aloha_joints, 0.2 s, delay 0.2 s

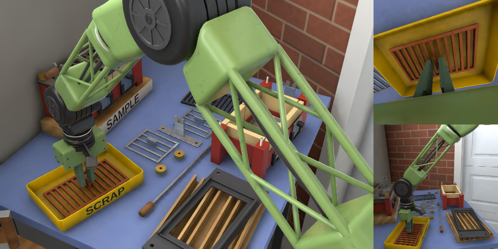R joints -17 49 89 0 42 0, 914 266 22, 0 0 -100, -29 96 0, 15. Torso joints 560. Base. Camera 107 407 797, 71 -36 -60, -45 -89 1
[-0.301, 0.860, 1.550, 0.002, 0.735, 0.003, 0.14, 0.560, 0.000, 0.000, 0.000]

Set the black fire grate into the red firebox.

[-0.238, 0.828, 1.514, 0.001, 0.802, 0.115, 0.14, 0.560, 0.000, 0.000, 0.000]
